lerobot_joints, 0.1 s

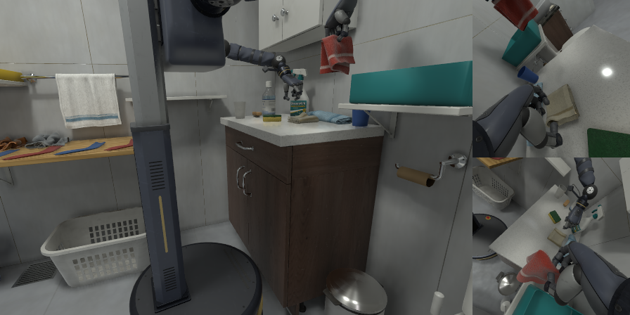R joints 86 43 -66 97 101 -92 -30, 505 -168 1154, -2 -25 -97, 9 96 -25, 1, tips 17 35 106, 19 57 106, 6 45 63, -10 43 56, -22 42 51. L joints 85 44 -102 82 119 -48 -65, 579 168 961, 11 1 -99, -8 100 0, 24, tips 17 -20 106, 16 -75 108, 6 -43 74, -10 -40 66, -22 -39 59. Torso joints 767. Base. Camera -162 -812 1000, 38 89 -26, 91 -41 -3
{"right_j1.pos": 86.1, "right_j2.pos": 43.3, "right_j3.pos": -66.3, "right_j4.pos": 96.5, "right_j5.pos": 101.0, "right_j6.pos": -91.9, "right_j7.pos": -30.1, "right_grip.pos": 1, "right_thumb_x.pos": 17.0, "right_thumb_y.pos": 35.3, "right_thumb_z.pos": 106.1, "right_index_x.pos": 18.7, "right_index_y.pos": 56.9, "right_index_z.pos": 106.2, "right_middle_x.pos": 6.3, "right_middle_y.pos": 44.8, "right_middle_z.pos": 62.9, "right_ring_x.pos": -10.4, "right_ring_y.pos": 42.6, "right_ring_z.pos": 56.0, "right_little_x.pos": -21.8, "right_little_y.pos": 41.6, "right_little_z.pos": 51.2, "left_j1.pos": 84.8, "left_j2.pos": 44.4, "left_j3.pos": -101.7, "left_j4.pos": 82.2, "left_j5.pos": 119.5, "left_j6.pos": -47.8, "left_j7.pos": -64.9, "left_grip.pos": 25, "left_thumb_x.pos": 16.8, "left_thumb_y.pos": -19.6, "left_thumb_z.pos": 106.5, "left_index_x.pos": 16.3, "left_index_y.pos": -74.6, "left_index_z.pos": 107.7, "left_middle_x.pos": 6.4, "left_middle_y.pos": -43.3, "left_middle_z.pos": 74.4, "left_ring_x.pos": -9.9, "left_ring_y.pos": -40.0, "left_ring_z.pos": 65.8, "left_little_x.pos": -21.7, "left_little_y.pos": -39.4, "left_little_z.pos": 59.1, "t1.pos": 767.0, "forward.pos": 0.0, "left.pos": 0.0, "turn_left.pos": 0.0}

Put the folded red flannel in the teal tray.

{"right_j1.pos": 86.7, "right_j2.pos": 43.0, "right_j3.pos": -65.5, "right_j4.pos": 91.3, "right_j5.pos": 101.2, "right_j6.pos": -94.1, "right_j7.pos": -34.5, "right_grip.pos": 0, "right_thumb_x.pos": 18.9, "right_thumb_y.pos": 45.7, "right_thumb_z.pos": 100.3, "right_index_x.pos": 20.0, "right_index_y.pos": 48.2, "right_index_z.pos": 102.1, "right_middle_x.pos": 6.3, "right_middle_y.pos": 44.3, "right_middle_z.pos": 63.3, "right_ring_x.pos": -10.7, "right_ring_y.pos": 43.0, "right_ring_z.pos": 55.7, "right_little_x.pos": -21.0, "right_little_y.pos": 40.7, "right_little_z.pos": 51.8, "left_j1.pos": 84.4, "left_j2.pos": 44.3, "left_j3.pos": -101.7, "left_j4.pos": 82.0, "left_j5.pos": 119.5, "left_j6.pos": -47.6, "left_j7.pos": -65.1, "left_grip.pos": 26, "left_thumb_x.pos": 16.5, "left_thumb_y.pos": -19.6, "left_thumb_z.pos": 107.2, "left_index_x.pos": 15.9, "left_index_y.pos": -74.9, "left_index_z.pos": 107.6, "left_middle_x.pos": 6.4, "left_middle_y.pos": -43.3, "left_middle_z.pos": 74.6, "left_ring_x.pos": -9.9, "left_ring_y.pos": -40.0, "left_ring_z.pos": 65.8, "left_little_x.pos": -21.3, "left_little_y.pos": -39.4, "left_little_z.pos": 58.7, "t1.pos": 770.5, "forward.pos": 0.0, "left.pos": 0.0, "turn_left.pos": 0.0}
